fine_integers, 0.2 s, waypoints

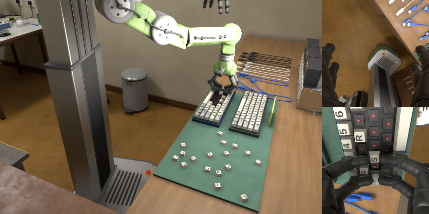R 493 123 835, 1 5 -100, -97 24 0, 15, tips 18 -16 131, 18 15 131, -18 12 130, -18 -12 130. L 424 476 1116, 0 0 -100, 56 -83 0, 126, tips 18 74 147, 18 -74 147, -18 -74 147, -18 74 147. Base. Camera 429 -938 1378, -17 84 -52, 98 20 0
49292,12339,83489,-19129,24392,579,1508,1842,-1596,13080,1842,1512,13069,-1842,1169,12966,-1842,-1156,12992,42417,47605,111576,30005,9284,39,12610,1842,7400,14658,1842,-7407,14654,-1842,-7407,14654,-1842,7407,14654,0,0,0

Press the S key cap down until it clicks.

49309,12343,83478,-19132,24391,578,1450,1842,-1496,13080,1842,1501,13063,-1842,1403,12976,-1842,-1443,13076,42439,47628,111553,30006,9285,35,12610,1843,7400,14657,1842,-7408,14653,-1842,-7408,14653,-1842,7407,14654,-16,2,0
